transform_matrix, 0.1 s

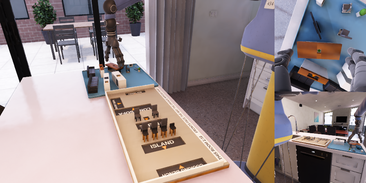R 771 -661 82, 0 0 -100, -41 91 0, 152, tips 0 -89 177, 15 88 178, -15 88 178. Base. Camera 991 678 515, -25 -86 -45, -96 29 -3
matrix: -0.913 -0.408 -0.001 0.771 -0.408 0.913 0.004 -0.661 -0.001 0.004 -1.000 0.082; gripper: 0.152; thumb: 0.000 -0.089 0.177; index: 0.015 0.088 0.178; middle: -0.015 0.088 0.178
base: 0.000 0.000 0.000

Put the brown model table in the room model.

matrix: -0.913 -0.408 -0.001 0.772 -0.408 0.913 0.004 -0.662 -0.001 0.004 -1.000 0.077; thumb: 0.000 -0.089 0.176
